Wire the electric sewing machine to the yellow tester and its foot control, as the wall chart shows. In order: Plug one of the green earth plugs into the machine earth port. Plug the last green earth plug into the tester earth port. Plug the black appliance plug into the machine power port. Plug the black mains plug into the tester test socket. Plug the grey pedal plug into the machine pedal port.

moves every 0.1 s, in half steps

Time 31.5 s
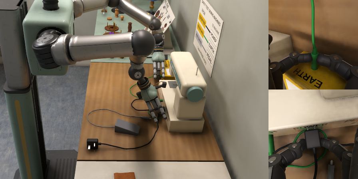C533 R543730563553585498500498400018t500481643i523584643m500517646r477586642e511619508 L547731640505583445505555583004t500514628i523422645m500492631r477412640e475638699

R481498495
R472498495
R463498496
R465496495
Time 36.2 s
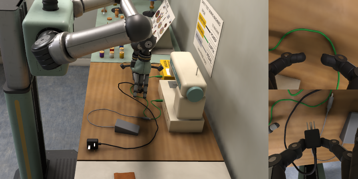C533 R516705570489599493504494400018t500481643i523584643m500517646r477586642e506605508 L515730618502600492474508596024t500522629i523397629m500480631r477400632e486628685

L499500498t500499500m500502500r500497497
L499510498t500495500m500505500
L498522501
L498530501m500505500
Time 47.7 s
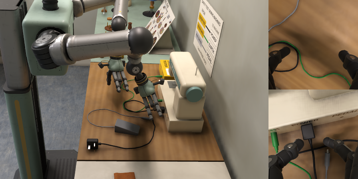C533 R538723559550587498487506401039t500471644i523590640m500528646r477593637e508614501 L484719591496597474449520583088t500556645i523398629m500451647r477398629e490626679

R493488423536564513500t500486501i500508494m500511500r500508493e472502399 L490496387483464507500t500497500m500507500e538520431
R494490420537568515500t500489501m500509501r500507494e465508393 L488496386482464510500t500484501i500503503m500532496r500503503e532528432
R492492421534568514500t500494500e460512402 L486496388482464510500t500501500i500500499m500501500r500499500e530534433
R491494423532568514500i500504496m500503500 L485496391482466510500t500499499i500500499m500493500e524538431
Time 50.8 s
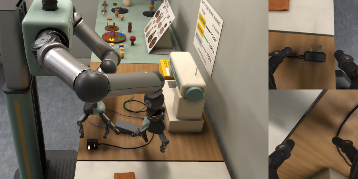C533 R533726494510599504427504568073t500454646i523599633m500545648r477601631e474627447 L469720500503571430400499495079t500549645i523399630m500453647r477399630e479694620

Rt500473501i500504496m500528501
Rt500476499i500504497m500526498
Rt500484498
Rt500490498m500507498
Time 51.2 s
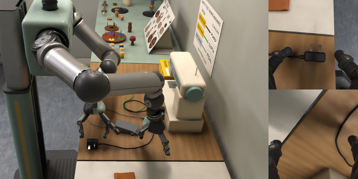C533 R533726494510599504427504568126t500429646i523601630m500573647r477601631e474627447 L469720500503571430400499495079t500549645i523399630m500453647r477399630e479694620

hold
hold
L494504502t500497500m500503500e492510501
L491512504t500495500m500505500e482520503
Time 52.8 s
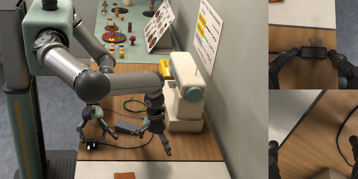C533 R533726495510599504427504568126t500424645i523603629m500574647r477601631e474627447 L467728500504571429400501494051t500536645i523399630m500467647r477399630e473701624

Lt500495500m500505500
Lt500495500m500505500
Rt500502500m500498500r500502498 L497500503t500500499m500505500
R498496501500502500500t500505500m500495500 L501494508501502497500t500501500m500505500
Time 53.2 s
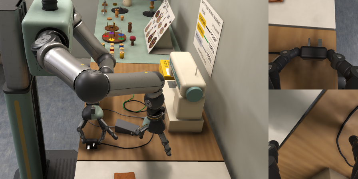C533 R533726494510599504427504568126t500425645i523603629m500573647r477600631e474627447 L467728501504571429400501495046t500533645i523399630m500469647r477399630e473701624

Rt500508500m500492500 L509486516500506496500m500502500
Rt500510500m500490500 L521468532500512489500t500481495i500501500m500524492r500501500
Rt500510500m500489500 L532452549499518483500t500463486i500503503m500546476r500503503
R497498503t500509499m500489499 L546434565500524474500t500453475i500506505m500558458r500506505
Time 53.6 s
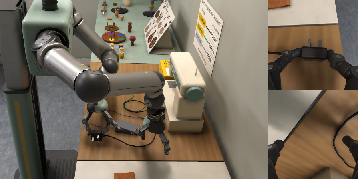C533 R533725494510599504428504569106t500436646i523603629m500560647r477600632e474627447 L473720509504570429401511505041t500531645i523402633m500472646r477402633e477698629

Rt500507499m500489500 L557424576500528470500t500455476i500506505r500506505
Rt500506499m500489500 L561418580501530467500t500455476i500507505m500559457r500507505
R498498501t500506500m500489500 L564420577502530469500t500456477i500506504r500506504e547430564
Rt500507500m500488495 L569422573502530469500i500504503r500504503e550410574
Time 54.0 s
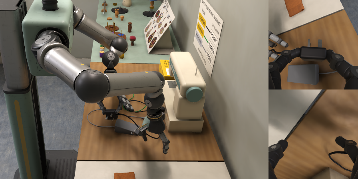C533 R533725495510599504428504569086t500443645i523603629m500547646r477600632e474627447 L486704525506569428410535526040t500530644i523410639m500472646r477410639e488685642

Rt500508500m500488491 L576424570502530469500i500505503r500505503e541404576
Rt500509500m500489487 L581426567504532468500e527416571
Rt500509498m500495492 L585428566502532469500i500502501r500502501e517414569
Rt500509495m500496493 L588430567502532469500i500503502r500503502e511414565
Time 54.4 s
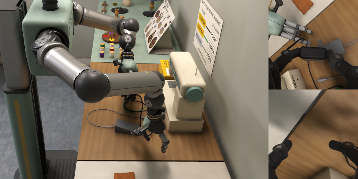C533 R533725495510599504428504569064t500453645i523603629m500534635r477600631e474627447 L504689540506569428430554547040t500530644i523413641m500472646r477413641e494665658

Rt500509492m500497496 L587432571504532468500e503426558
Rt500509489 L585440576503536466500
Rt500508490 L579454586503538462500
Rt500504494 L564478603503542457500i500499499r500499499
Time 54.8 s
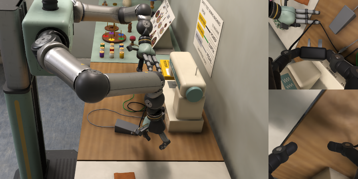C533 R534725494510599504428504569049t500464633i523603629m500531631r477601631e474627446 L523678557505570429462567564040t500530644i523416643m500472646r477416643e493652671

Rt500502496 L547502619502544455500
Rt500501497 L534520625502544455500
Rt500503500m500496499 L525528622502546455500i500502501r500502501
Rt500507501i500496503m500486495r500499501 L523534623504546455500
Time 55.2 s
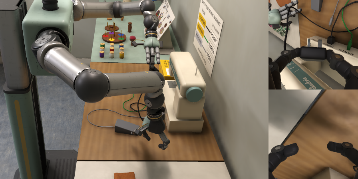C533 R533725495510599504428504569045t500467630i523602629m500530631r477600631e474627446 L531682583504570429509571570040t500530644i523415642m500472646r477415642e483651689

Rt500501500i500500499m500501500r500502498 L522536621505544456500
Rt500500499i500501499m500504501r500503497 L522536621502546455500
Rt500498498r500503497 L522538621502546455500i500502501r500502501
Rr500503497 L527538619504546455500e466480532
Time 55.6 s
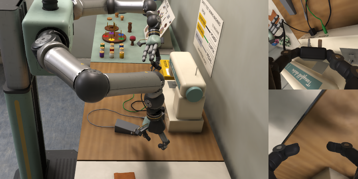C533 R533725495510599504428504569045t500468629i523603629m500530631r477600632e474627446 L536691610504570429554559560040t500530644i523417643m500472646r477417643e472649701

Rr500504497 L536538613504548453500
L551538607503548451500
Rr500503498 L564540599502550449500
L575538587504550448500
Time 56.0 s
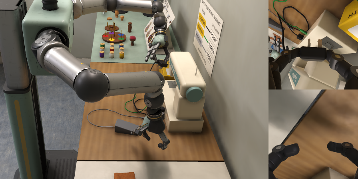C533 R533725495510599504428504569046t500468629i523603629m500531631r477603628e474627446 L549700632503569428589532534040t500530644i523418644m500472646r477418644e471645702

L578538580503546451500
L570530566503540457500
L557524552504532463500
L539514535504522474500
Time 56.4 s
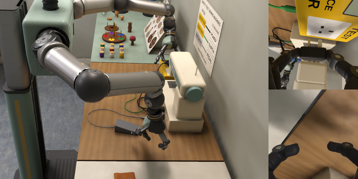C533 R534725495510599504428504569046t500468629i523603629m500531631r477602630e474627446 L564707646503569428600504508040t500530644i523418644m500472646r477418644e485639688

L521506519503512486500
L508498508501504493500
hold
hold
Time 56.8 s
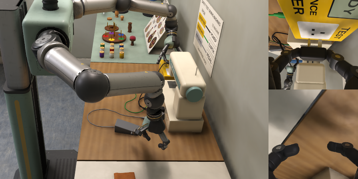C533 R533725495510599504428504569046t500468629i523603629m500531631r477602630e474627446 L566707647504569428600499504040t500530644i523418644m500472646r477418644e488638683

L496500500
hold
hold
L500506496500504500500
L506512493500506500500
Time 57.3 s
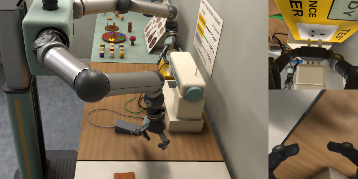C533 R533725495510599504428504569046t500468629i523603629m500531631r477602630e474627446 L566709647502569428600500503040t500530644i523418644m500472646r477418644e490638681

L509514492501506502500
L506514493499506503500
L500512496500506500500
L497514499
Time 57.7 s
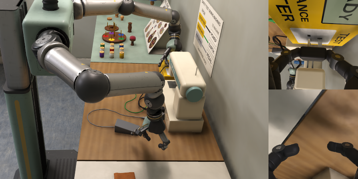C533 R533726494510599504428504569046t500468629i523603629m500531631r477602630e474627446 L568712646498569428600501498040t500530644i523418644m500472646r477418644e494639673

L496514502
L496516500
L496522495
L494522492
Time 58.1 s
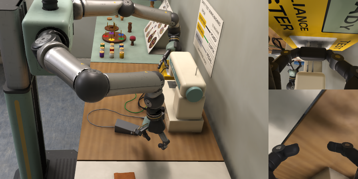C533 R533725495510599504428504569046t500468629i523603629m500531631r477602630e474627446 L568716646499569428600501499040t500529644i523418644m500471646r477418644e494642672

L493522490
L494524485e504522483
L493528483
L491532480
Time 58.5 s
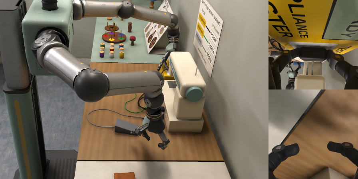C533 R533725495510599504427505569046t500468629i523603629m500531631r477602630e474627447 L568718646500569428600500500040t500529644i523418644m500471646r477418644e494644671

L492528482
L492524486
L494512492
L497502497
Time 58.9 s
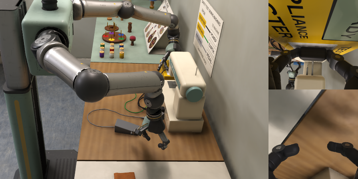C533 R533726495510599504428504569046t500468629i523603629m500531631r477602630e474627447 L568718646499569428600500499040t500529644i523418644m500471646r477418644e494644671

L497496499
L497494499500500500500
hold
hold
hold
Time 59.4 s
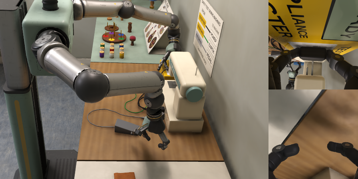C533 R533725495510599504428504569046t500468629i523603629m500531631r477602630e473627446 L568718646499570428600501499040t500529644i523418644m500471646r477418644e494644671

R496500511500502500500 L497496499t500466485i500501500m500550472r500501500
R495500524501506502500 L497498499t500488497m500520495
R492500543501510502500 Lt500501500i500499500m500500501r500499500
R491502560502516504500 Li500499500r500499500
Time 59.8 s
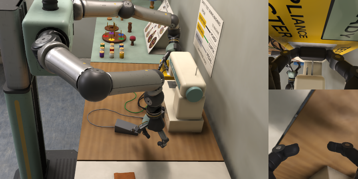C533 R533726500509599504430503572046t500468629i523603629m500531631r477602630e476626448 L568718646499569428600501499043t500530644i523419644m500470647r477419644e495644671

R488502579502522506500 L496492500t500501500m500501500
R486502593502526506500 L495482498m500501499
R484504603502528506500e565494565 L495462498t500502500m500499499
R484504605502528506500e566496572 L492442497500500500500t500507500i500493496m500494499r500493496
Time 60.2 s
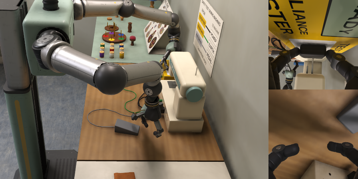C533 R530727519506600504445499583046t500468629i523603629m500531631r477602630e488626459 L568715646499570428600501499046t500532644i523418644m500468647r477418644e494641673

R485502596502526506500e559500570 L472432495509500500500t500512500i500489493m500489499r500489493
R486504584502524506500e550504565 L449436494519500503500t500514501i500489493m500488500r500489493e457448577
R488504579502524506500 L434430494525500502500t500514501i500490493m500488500r500490493e438452592
R489506581502522506500 L425422493530500500500t500513501i500490492m500489501r500490492e436448578
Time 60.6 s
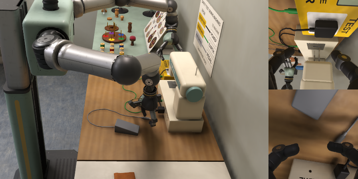C533 R528728539502600505462496592046t500468629i523603629m500531631r477602630e499626473 L560700645499578437600501500071t500545645i523407637m500456646r477407637e484631688

R489510575501520506500 L424422490535502500500t500510500i500491493m500491500r500491493e446436552
R491512560502518504500 L431430486531502502500m500494500e461432526
R493514544501514502500 L442444488525502502500e470434511
R494512527501508502500 L462464493516502502500r500499499e483454501
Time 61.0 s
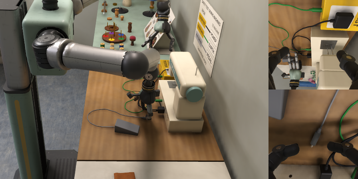C533 R526731553499600505475495597046t500468629i523603629m500531631r477602630e506628485 L546686645500590457600500499088t500553645i523398630m500448647r477398630e473617697

R496508517 L477476497509500500500i500499499e495468493
Lr500499499e501486493
L495496498r500499499
hold
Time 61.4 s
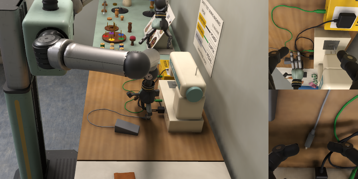C533 R525732556499600505476495597046t500468629i523603629m500531631r477602630e507629487 L543683645500592461600500500089t500554645i523397629m500447647r477398629e471613698

hold
hold
hold
R498500496 L498498494
L497498493
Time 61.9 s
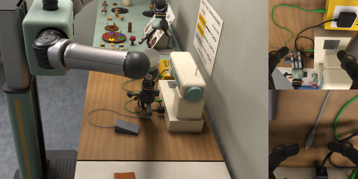C533 R525732555499600505476494597046t500468629i523603629m500531631r477602630e507629486 L543683644500592460600500499089t500554645i523397629m500447647r477397629e471613698

hold
hold
hold
R497506499500502500500t500504500m500498500
R497512497t500507500m500495500
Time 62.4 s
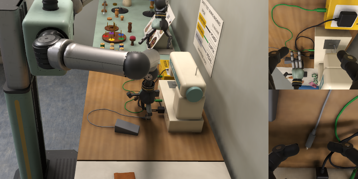C533 R525733555499600505477494597045t500468629i523603629m500531631r477602630e507630486 L543683644500592460600500499089t500554645i523397629m500447647r477397629e471613698

R497518497500504500500
R498522496t500505500m500495500
R499526498t500503500m500495500
R497526499t500502500m500495500
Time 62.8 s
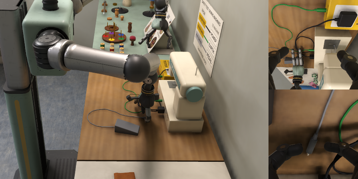C533 R525737555499600505478495597033t500474629i523603629m500525631r477602630e507633487 L543683644500592460600500499089t500554645i523397629m500447647r477397629e471613698

R497522499t500502500m500495500
R499516498t500503500m500495500
R499508498t500503500m500495500
Rt500503501m500495500
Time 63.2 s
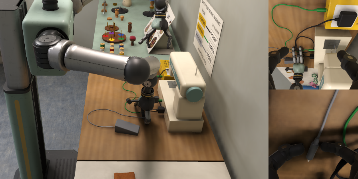C533 R525741554499600505478495598025t500476628i523603629m500519631r477602630e507635487 L543683644500592460600500499089t500554645i523397629m500447647r477397629e471613698

Rt500503501m500495500
Rt500503501m500495500
Rt500503501m500495500
Rt500503501m500495500
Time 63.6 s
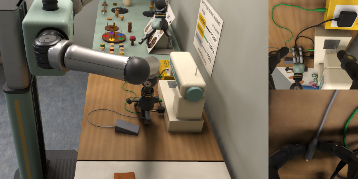C533 R525741554499600505478495598017t500479628i523603629m500514631r477602630e507635487 L543683644500592460600500499089t500554645i523397629m500447647r477397629e472613697

Rt500504501m500495500
Rt500504501m500495500
Rt500503499i500499501m500493496r500500499
R496504502t500513493i500495504m500479484r500498502
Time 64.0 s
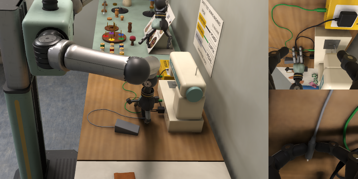C533 R525741554499600505478495598011t500482628i523603629m500510631r477602630e507635487 L543683644500592460600500499089t500554645i523397629m500447647r477397629e472613697

Rt500521486i500494505m500469471r500495504
Rt500524483i500494505m500467467r500494505
Rt500524484i500494505m500468469r500493505
Ri500494505m500467470r500494505
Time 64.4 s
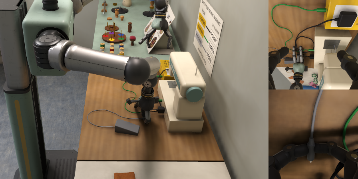C533 R525741555499600505478495597005t500485626i523597634m500507628r477597634e507635487 L543683644500592460600500499089t500554645i523397629m500447647r477397629e471613698

Ri500493505m500466469r500494505
Rt500523484m500465468r500493505
Rt500524483i500493504m500465466r500494504
Ri500493504
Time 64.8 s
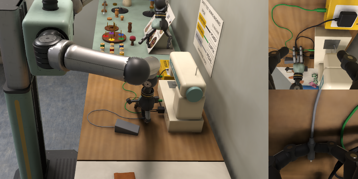C533 R525741555499600507478493597005t500485627i523593637m500508630r477592638e507635487 L543683644500592460600500499089t500554645i523397629m500447647r477397629e471613698

hold
Ri500493504m500464465r500497502
R498500494
R499488494498502501500
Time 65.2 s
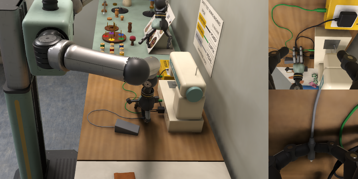C533 R525741555499600507478493597005t500485627i523590639m500508630r477590639e507635486 L543683644500592460600500499089t500554645i523397629m500447647r477397629e472613698

R502474490506502499500i500493504
R510460483520500500500i500494503
R518456475534500503500t500524482i500494503
R521464469545502504500e438508398
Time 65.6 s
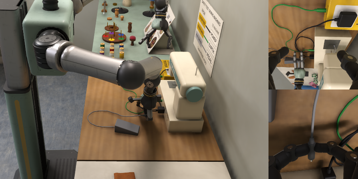C533 R528733552498598521479479595005t500486627i523582643m500508630r477585642e501634474 L543683644500592460600500499089t500554645i523397629m500447647r477397629e471613698

R524476466553504506500i500496502
R527490467554502505500 L499500498
R529504470552502504500
R533510475543502503500
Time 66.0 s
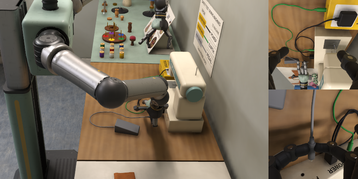C533 R534731546495582556482444581005t500486627i523578644m500508630r477585642e487640456 L543683643500592460600500499089t500554645i523397629m500447647r477397629e472613697

R531512482529502501500
R521508493513500501500
R511504500504500500500
R505500502
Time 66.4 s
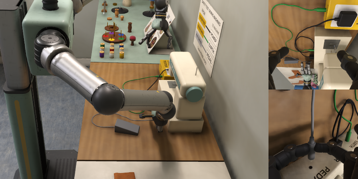C533 R539733544495574567483433572005t500486627i523578645m500508630r477585642e485644455 L543683643500592460600500499089t500554645i523397629m500447647r477397629e472613697

hold
hold
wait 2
R496500502
hold
